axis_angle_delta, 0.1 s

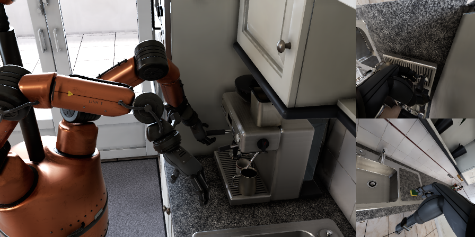R 587 39 408, 0 0 -100, 100 0 0, 81, tips 13 -10 103, 18 89 104, 3 90 105, -11 90 102. L 296 565 161, 10 89 -45, -57 42 71, 46, tips 13 -10 105, 18 -69 106, 4 -68 105, -11 -68 102. Camera 961 -482 1000, -52 67 -53, 79 61 -1

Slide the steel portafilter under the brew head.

right position: 0.0 0.0 0.0
left position: 1.5 2.2 -0.3; rotation: -0.28 -0.20 -0.94 0.1; gripper: 4.0; thumb: 0.0 -0.2 0.0; index: 0.0 0.3 -0.1; middle: 0.0 0.2 0.0; ring: 0.0 0.1 0.0
